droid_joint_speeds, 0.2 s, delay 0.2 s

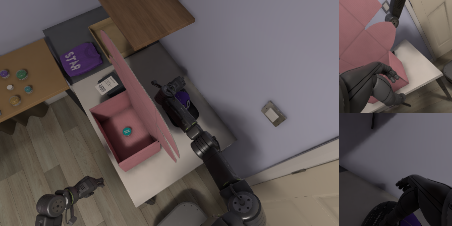R joints 51 22 -18 46 -23 -73 104, 684 -476 155, 42 -21 -88, -7 -98 20, 81, tips 12 -10 103, 17 89 104, 3 89 105, -10 90 102, -24 88 86. L joints 58 46 -59 98 100 -70 -48, 495 127 214, 0 -8 -100, -2 100 -8, 35, tips 13 -16 104, 20 -63 105, 6 -63 105, -8 -34 56, -18 -33 50. Torso joints 775. Base. Camera 232 -41 1169, 30 -27 -91, -67 -74 0

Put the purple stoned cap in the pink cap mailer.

[-0.08, 0.03, 0.01, -0.08, 0.07, 0.29, -0.02, 0.00, 0.000, 0.000, 0.000, 0.000, 0.000, 0.000, 0.000, 0.000, 0.000, 0.000, 0.000, 0.000, 0.000, 0.000, 0.000, 0.00, 0.00, 0.00, 0.00, 0.00, 0.00, 0.00, 0.56, 0.000, 0.000, 0.000, 0.000, 0.000, 0.000, 0.000, 0.000, 0.000, 0.000, 0.000, 0.000, 0.000, 0.000, 0.000, 0.000, 0.000, 0.000, 0.00]
